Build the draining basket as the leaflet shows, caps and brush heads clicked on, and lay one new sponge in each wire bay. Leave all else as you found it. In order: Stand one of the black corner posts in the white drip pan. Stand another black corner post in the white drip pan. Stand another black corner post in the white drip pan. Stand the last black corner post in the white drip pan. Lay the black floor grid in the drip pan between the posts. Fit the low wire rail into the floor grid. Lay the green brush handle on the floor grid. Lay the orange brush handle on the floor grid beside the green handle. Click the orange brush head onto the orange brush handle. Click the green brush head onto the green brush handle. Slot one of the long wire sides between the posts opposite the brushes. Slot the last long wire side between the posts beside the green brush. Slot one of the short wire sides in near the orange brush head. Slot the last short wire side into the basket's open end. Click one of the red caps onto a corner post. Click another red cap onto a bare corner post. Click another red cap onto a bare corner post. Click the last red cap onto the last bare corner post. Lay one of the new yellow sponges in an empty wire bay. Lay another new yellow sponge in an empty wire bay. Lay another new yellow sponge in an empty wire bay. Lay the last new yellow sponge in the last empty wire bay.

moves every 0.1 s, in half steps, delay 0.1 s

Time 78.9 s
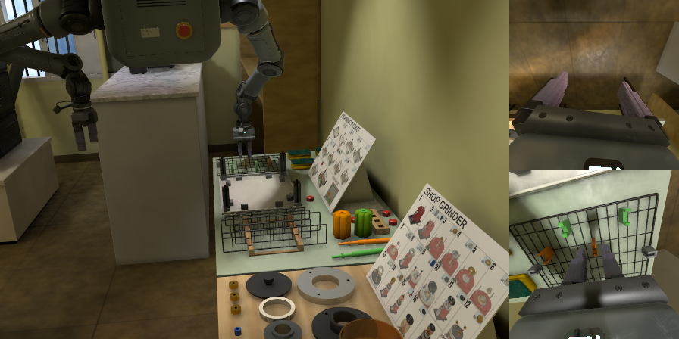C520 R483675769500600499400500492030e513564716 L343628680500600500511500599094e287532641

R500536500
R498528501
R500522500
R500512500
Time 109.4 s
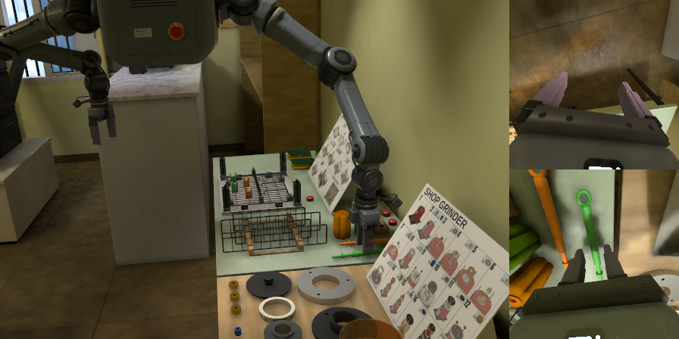C520 R572682567500600500516500401036e558557616 L354628697500600500531500595094e291532670

R502524499
R500512500
R500504500
hold
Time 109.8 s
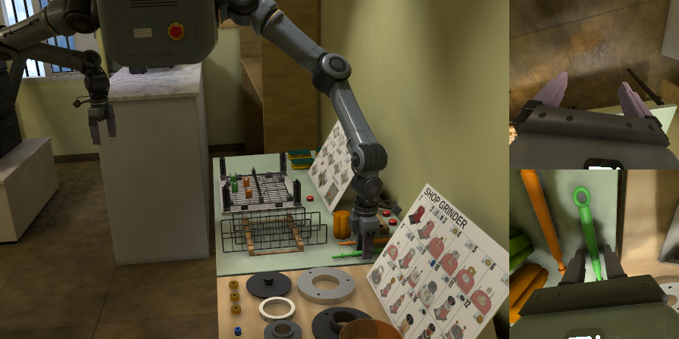C520 R572687567500600500516500401036e554561613 L354628697500600500531500595094e291532670

R500500500499500498464
hold
hold
hold
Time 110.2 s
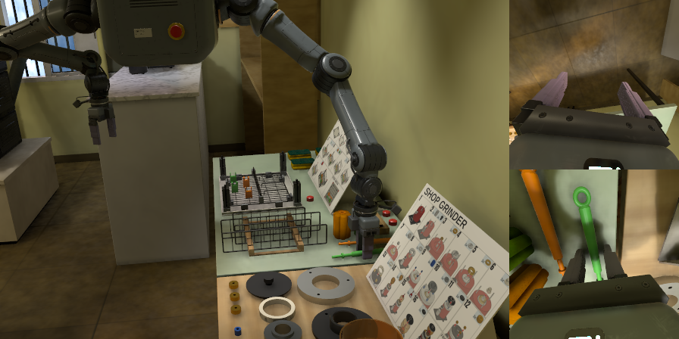C520 R572687567500600500516500401036e554561613 L354628697500600500531500595094e291532670

hold
hold
hold
hold
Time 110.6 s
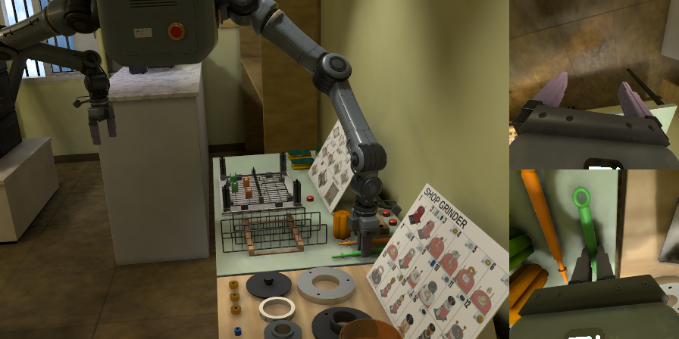C520 R572687567500600500516500401014e554561613 L354628697500600500531500595094e291532670

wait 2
R500482500
R500462500
R503440500
R500426500
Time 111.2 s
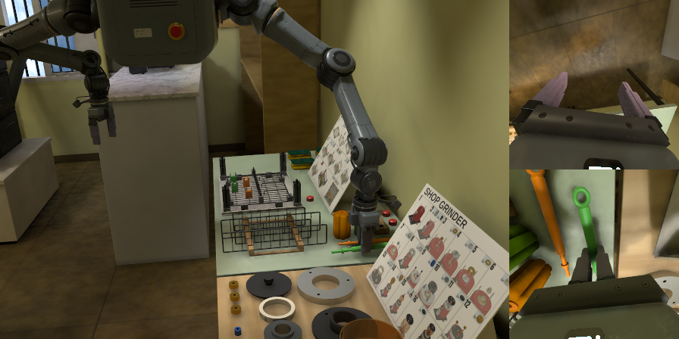C520 R572681567501600499516499401014e558558616 L354628697500600500531500595094e291532670

R498410504
R493402511501496502500
R478414533501490502500
R457438558501482502500
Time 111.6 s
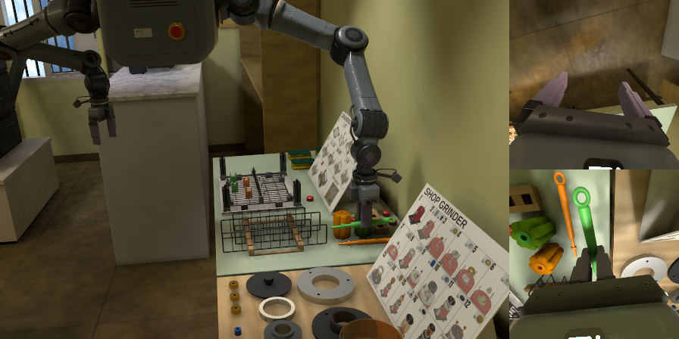C520 R571661569501600499519499402014e568543623 L354628697500600500531500595094e291532670

R441468577501476502500
R437490583500474503500
R435498585498472501500
R436500586500472500500
